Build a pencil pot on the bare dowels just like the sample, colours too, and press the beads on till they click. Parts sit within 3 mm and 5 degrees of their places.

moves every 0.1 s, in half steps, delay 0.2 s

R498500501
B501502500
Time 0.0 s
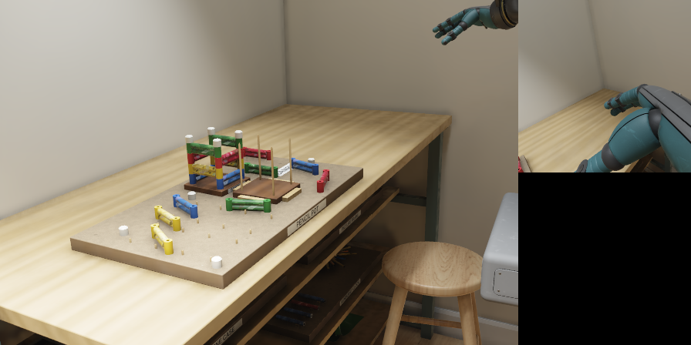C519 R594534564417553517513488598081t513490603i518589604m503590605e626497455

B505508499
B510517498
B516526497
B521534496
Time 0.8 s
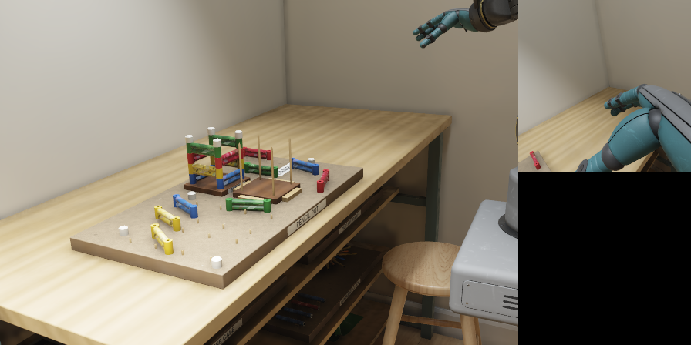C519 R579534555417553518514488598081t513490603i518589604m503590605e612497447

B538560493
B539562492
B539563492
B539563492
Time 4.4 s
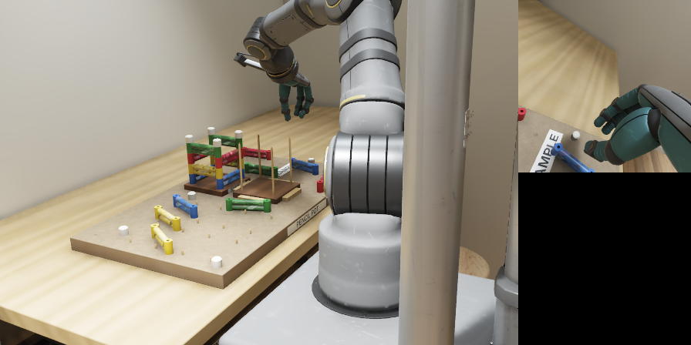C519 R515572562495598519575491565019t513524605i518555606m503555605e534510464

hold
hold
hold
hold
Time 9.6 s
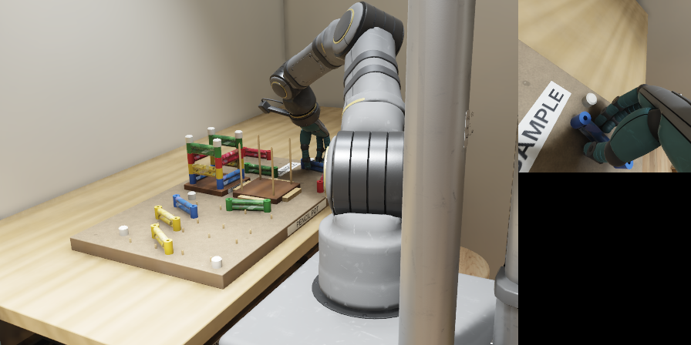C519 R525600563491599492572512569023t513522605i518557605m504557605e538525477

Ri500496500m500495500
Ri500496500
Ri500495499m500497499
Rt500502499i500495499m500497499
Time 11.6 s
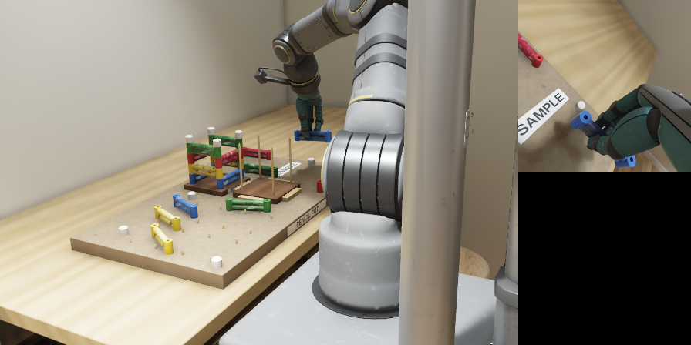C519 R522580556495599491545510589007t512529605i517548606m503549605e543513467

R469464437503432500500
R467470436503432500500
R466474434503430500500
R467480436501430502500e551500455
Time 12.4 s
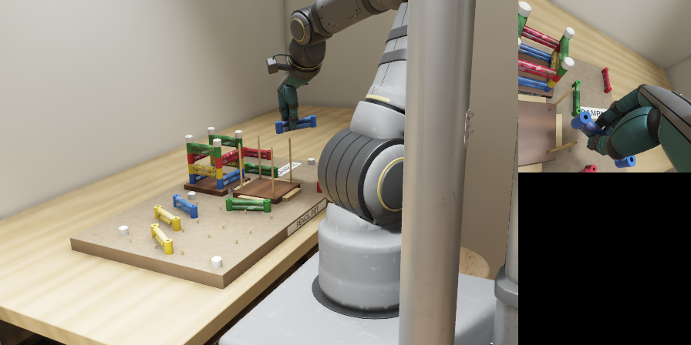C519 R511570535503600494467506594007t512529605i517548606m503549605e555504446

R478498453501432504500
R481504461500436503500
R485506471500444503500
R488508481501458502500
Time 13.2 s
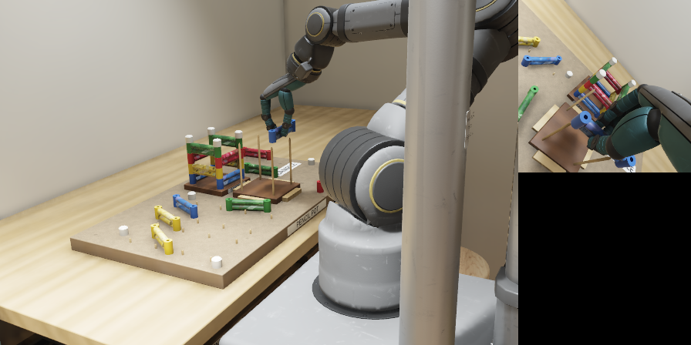C519 R505570522503600499417503556007t512529605i517548606m503549605e574519448

hold
hold
hold
R497502505493500498500
R495504507487498498500
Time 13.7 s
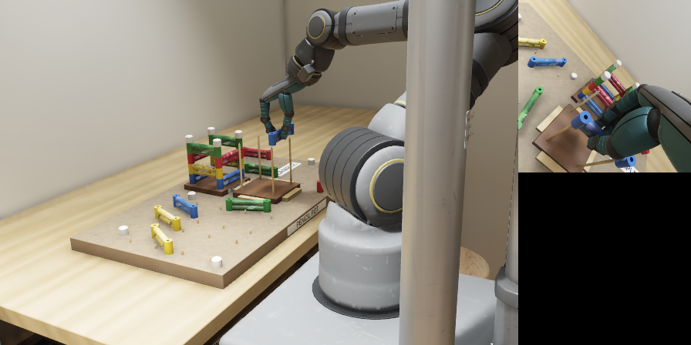C519 R505571522502600499415502552007t512529605i517548606m503549605e575520448

R495504507487498498500
R497504505
R498502501
R498504501
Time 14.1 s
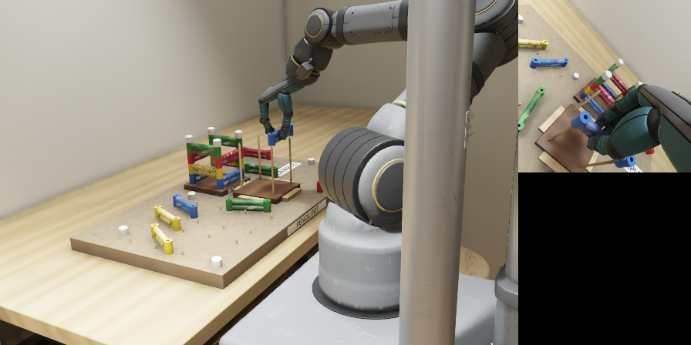C519 R505572522503600493415506552007t512529605i517548606m503549605e573521451

R500506500
R498508501
R497510500
R497510500
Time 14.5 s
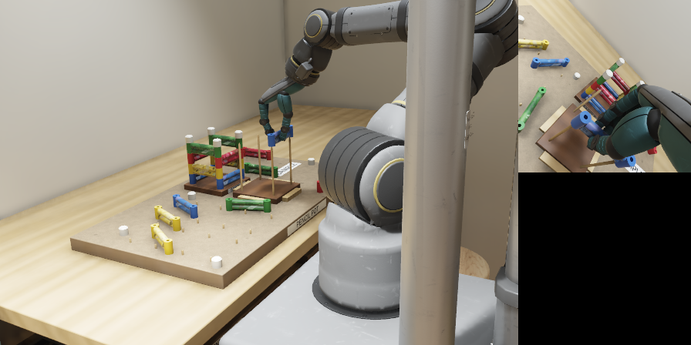C519 R505572522503600492414506551007t512529605i517548606m503549605e573521452

hold
hold
hold
hold
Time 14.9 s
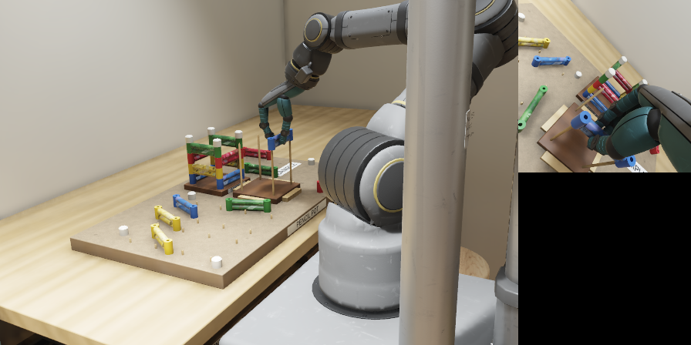C519 R504574522503600492414506551007t512529605i517548606m503549605e573521452

hold
R498500501
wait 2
R498522501
R498548501
R497572500
R497582500
R497584500e507524517
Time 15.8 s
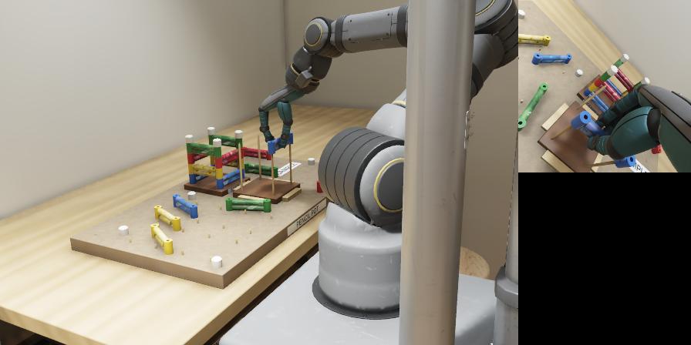C519 R505576522503600492415506552007t512529605i517548606m503549605e573522453

R500580500
R500562500
R499544498
R498522501
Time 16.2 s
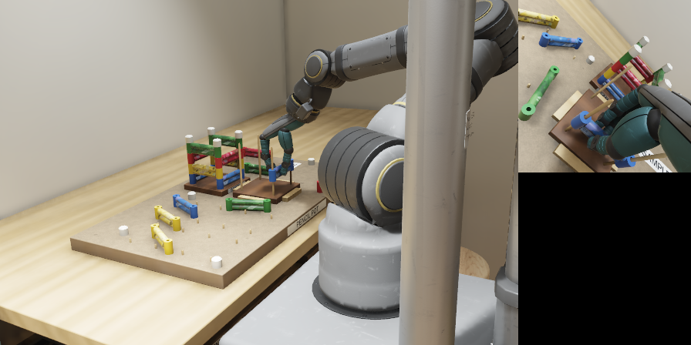C519 R504591522503600492414506551007t512529605i517548606m503549605e574525455

R498510501
R498502501
hold
hold
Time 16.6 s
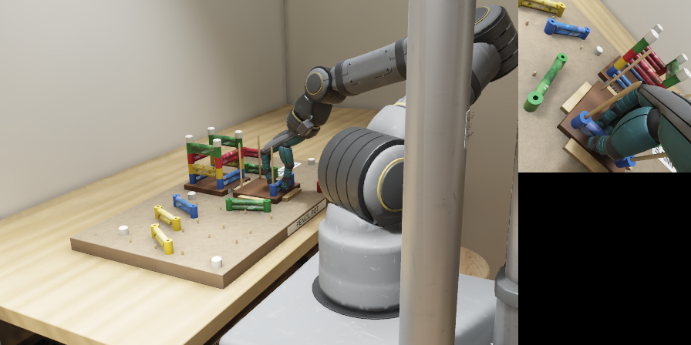C519 R505597522503600492414506551007t512529605i517548606m503549605e575527457

Rt500501500i500500499m500500501
Rt501500500i500499500m500499500
Rt500499500i500501500m500501500
Rt500499500i500501500m500502499
Rt500498500i500502500m500503500
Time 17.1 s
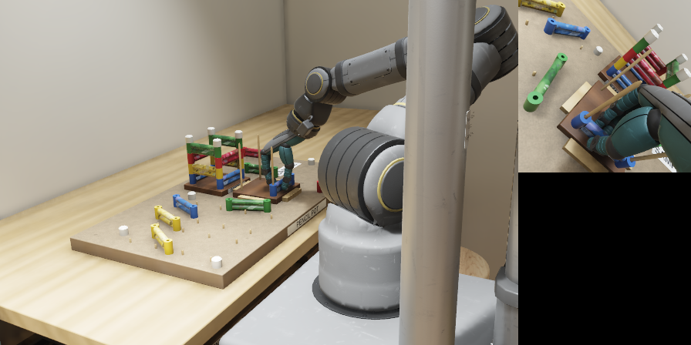C519 R505597522503600492414506551009t512528605i517550606m503550606e575527457

Rt500497500i500503500m500503500
Rt500497500i500504500
hold
Ri500502499
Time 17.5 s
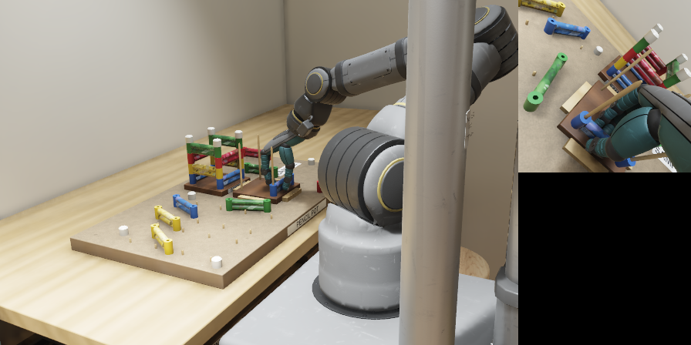C519 R505597522503600492414506551014t512526605i518552606m503552605e575527457

Rt500500499i500500499
hold
hold
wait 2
R497470500
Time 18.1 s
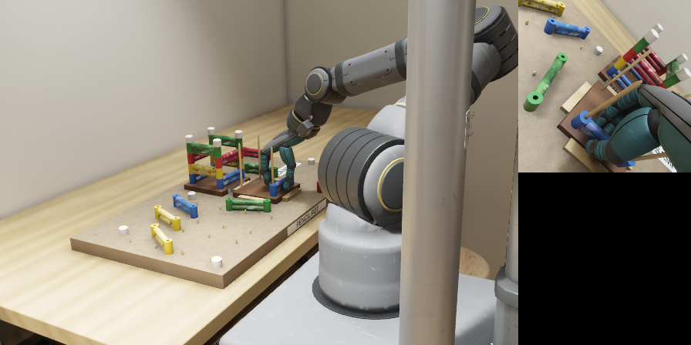C519 R505597522503600492414506551016t512525604i518554605m503553605e575527457

R497438500
R494400500503498500500
R490382495507494499500e499472472
R478386487523482499500
R467404481538472498500
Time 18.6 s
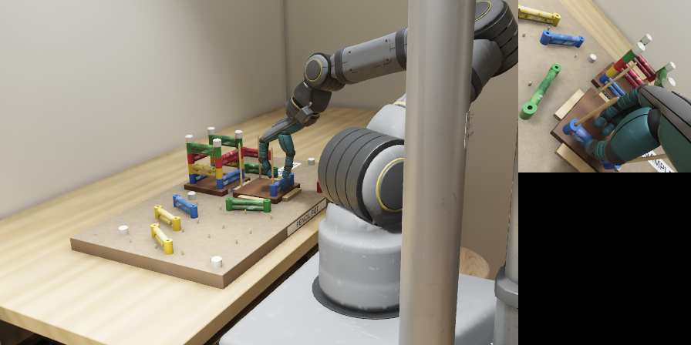C519 R504589522503600493414506551016t512525604i518554605m503553605e574524455

R458430473550462499500
R451450471554458501500
R444466467554454503500
R434478465551450506500
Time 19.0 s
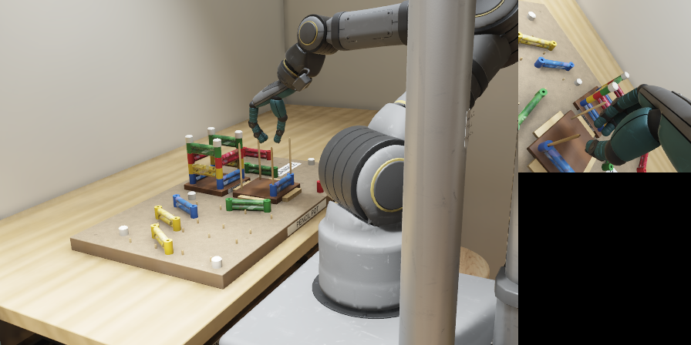C519 R500571520504599512408499540016t512525604i518554605m503553605e575521449

R423490458543446507500
R414502456536442508500
R407518454524436506500
R404530457511434501500
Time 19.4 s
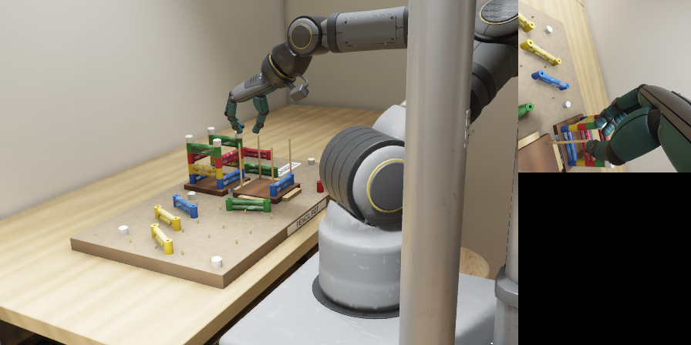C519 R491566516496592538402490514016t512525604i518554605m503553605e579524447

R410542462499434493500
R421550468491436484500
R441550475488446481500
R459546483490458482500
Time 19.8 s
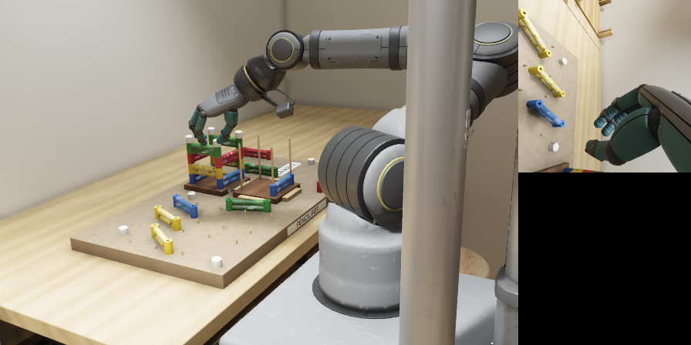C519 R475569509478586545404488476016t512525604i518554605m503553605e577533460

R476536491494476490500
R489526496498488494500
R497516500
hold
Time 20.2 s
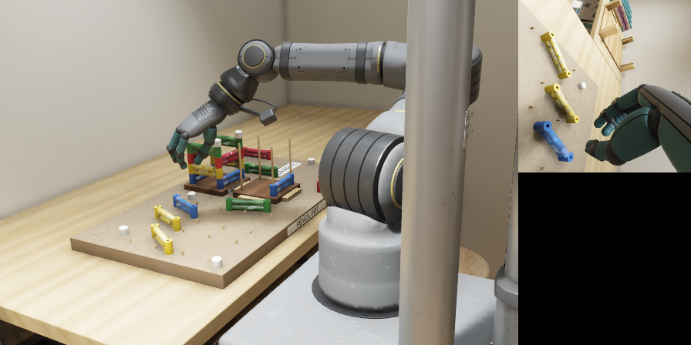C519 R464578504474591532415495447016t512525604i518554605m503553605e567540472

hold
hold
R495504504487500498500t500499500i500502500m500502500
R494514508476498494500
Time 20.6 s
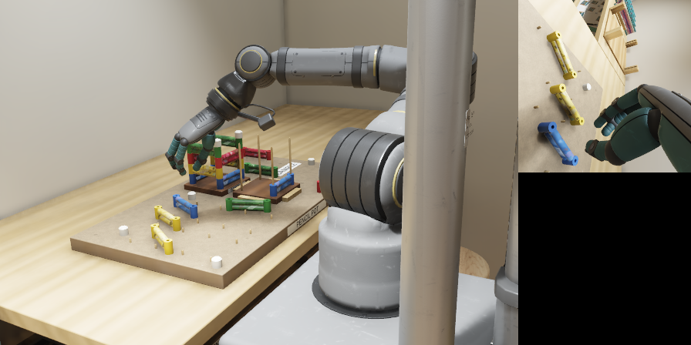C519 R464580504475592531416495445016t512525604i518554605m503553605e567540473

R489532515460496490500
R486550518450494488500
R485566519445494489500e440566547
R488574516448494490500
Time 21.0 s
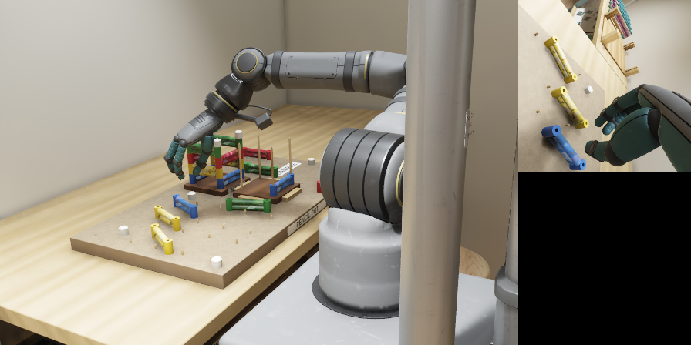C519 R463584505478596517417490445019t512524604i518555605m503555605e564543476

R492568509465496493500
R495554504
R498538501
R500524500
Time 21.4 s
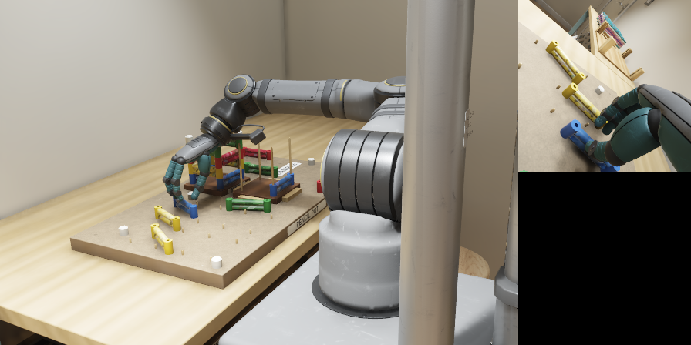C519 R461594506482598490418480447019t512524604i518556605m503555605e554553483

hold
R500504500
hold
hold
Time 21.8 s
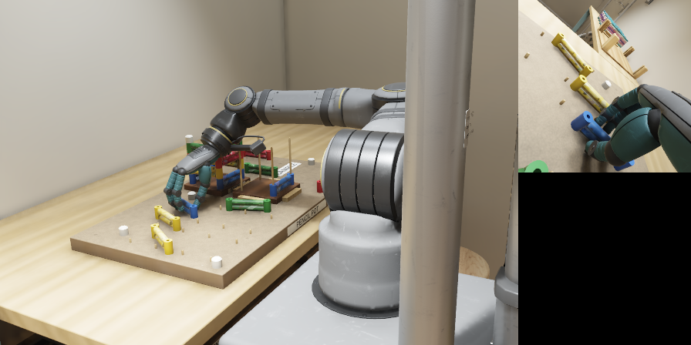C519 R461599506482598488418479447019t512524604i518556605m503555605e553556484

Rt501507500i500496500m500495500
hold
Ri500496500m500495500
Ri500496500
Rt500502500i500496500m501497500
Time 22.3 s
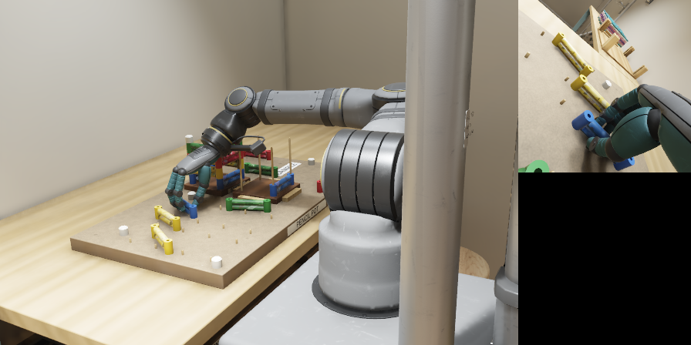C519 R461600506482598489418479447011t513529604i518552605m503551605e553556484

Rt500505500i501496500m501496500
Rt500507499i501496500m501495499
Rt500508499i501496500
Rt500509497i500495499m500495497
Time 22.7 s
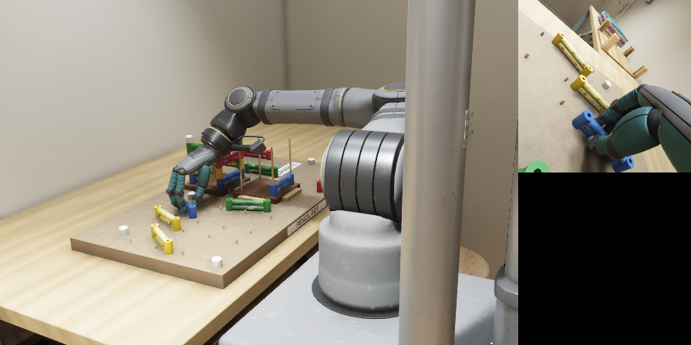C519 R461599506482598489418479447008t513529605i518551606m504549606e553556484

Rt500507497i499494498m499496497
Rt499504498
hold
hold
R498472501t499503500m501501501
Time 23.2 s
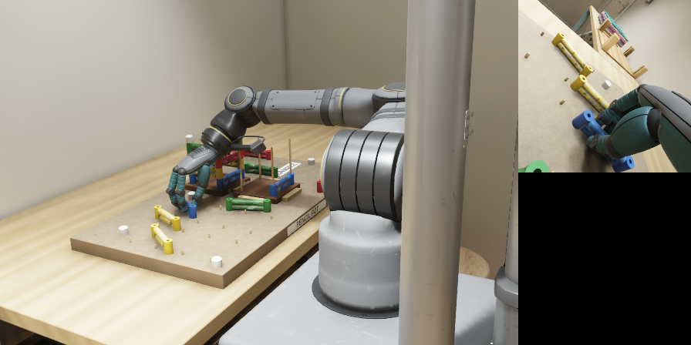C519 R461599506482598489418479447007t513529605i519549606m503549605e553556484

R500442503500502500500t499505499
R508404509500510500500t500508498m502502502
R517382517500522497500t501510497
R532376528500540497500t502510497m501500500e539434469
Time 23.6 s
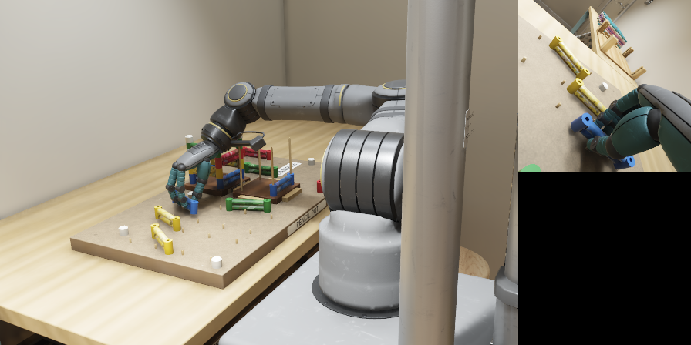C519 R461596507482598489418479447008t511528605i518548606m504549606e553554483

R543382537502556496500t502510496m499497498e550430456
R556402549502566496500
R563420557502568496500
R567444561500568497500
